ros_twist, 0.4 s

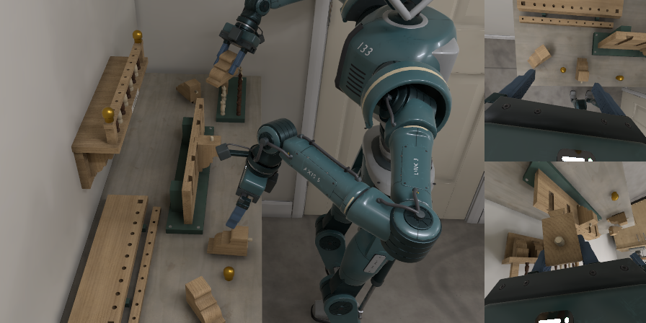R 458 -246 271, 44 54 -71, -83 55 -10, 44. L 396 330 268, 35 -5 -93, -18 -98 -1, 110. Base. Camera 376 1170 1094, 1 -77 -64, -100 -3 2

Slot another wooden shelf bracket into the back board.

right_twist: {linear: {x: -0.004, y: 0.032, z: -0.020}, angular: {x: -0.44, y: -0.37, z: 0.38}}
right_gripper: {position: 0.034}
left_twist: {linear: {x: 0.000, y: 0.000, z: 0.000}, angular: {x: 0.00, y: 0.00, z: 0.00}}
left_gripper: {position: 0.110}
cmd_vel: {linear: {x: 0.000, y: 0.000}, angular: {z: 0.000}}
